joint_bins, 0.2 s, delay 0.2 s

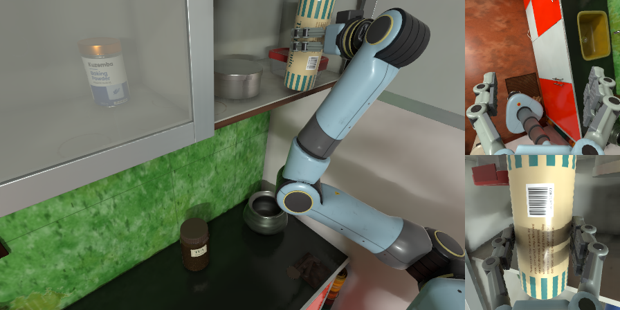R joints 109 8 94 -66 -108 -21, 333 -498 839, 36 -92 -19, 93 36 1, 71. L joints 40 128 97 128 -87 -138, 310 504 638, 59 -1 -80, 48 -80 36, 104. Torso joints 482. Camera 462 150 952, 5 -82 -57, -100 -8 3

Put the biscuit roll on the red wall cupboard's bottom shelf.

127 133 116 133 133 140 155 128 128 128 128 128 128 255 128
